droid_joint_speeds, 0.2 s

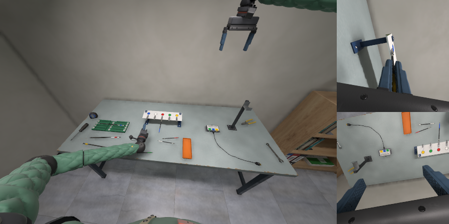R joints 125 47 -108 92 -67 97 -136, 800 -297 741, 0 0 -100, 0 100 0, 110. L joints 38 45 -82 97 -58 -63 5, 800 245 120, 100 2 3, -2 -40 92, 5. Torso joints 914. Camera 149 3 880, 74 3 -67, 4 -100 0

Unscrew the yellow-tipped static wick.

[0.00, 0.00, 0.00, 0.00, 0.00, 0.00, 0.00, 0.00, -0.27, -0.02, 0.41, 0.05, 0.11, 0.28, 1.93, 1.00, 0.003]
